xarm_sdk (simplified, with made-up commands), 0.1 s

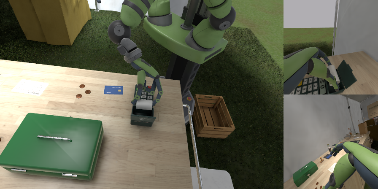R 611 -149 295, 43 71 -55, 90 -35 25, 118, tips 15 -28 141, 23 110 144, 6 110 144. L 660 331 103, 38 38 -84, 71 -71 0, 37, tips 15 -5 146, 15 -77 144, 7 -36 66. Camera 944 582 563, -49 -45 -75, -75 65 9
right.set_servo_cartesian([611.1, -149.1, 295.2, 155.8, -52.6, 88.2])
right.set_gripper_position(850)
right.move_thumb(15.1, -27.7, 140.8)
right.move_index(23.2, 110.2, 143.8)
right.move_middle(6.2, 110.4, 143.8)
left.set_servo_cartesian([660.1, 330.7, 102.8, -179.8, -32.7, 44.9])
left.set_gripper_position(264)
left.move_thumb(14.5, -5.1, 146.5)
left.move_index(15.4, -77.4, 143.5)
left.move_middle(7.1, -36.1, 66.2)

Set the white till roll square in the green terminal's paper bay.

right.set_servo_cartesian([611.0, -149.1, 295.3, 155.7, -52.6, 88.3])
left.set_servo_cartesian([661.9, 331.7, 98.1, -179.9, -32.7, 44.8])
left.set_gripper_position(155)
left.move_thumb(16.3, -31.2, 148.5)
left.move_index(17.2, -48.5, 135.5)
left.move_middle(7.2, -36.0, 65.7)
